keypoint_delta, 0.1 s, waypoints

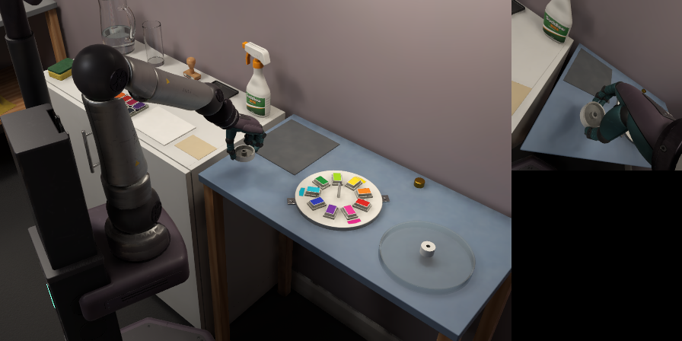R -35 921 1246, 0 100 0, 80 0 60, 51, tips 15 13 124, 24 78 125, 6 79 125, -10 42 57, -22 41 52. Base. Camera 1006, 0 62 78, 100 0 0

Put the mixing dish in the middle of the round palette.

R578494466513501507491500490t501518498i499491499m500492498r500500500l500501499 B501499500
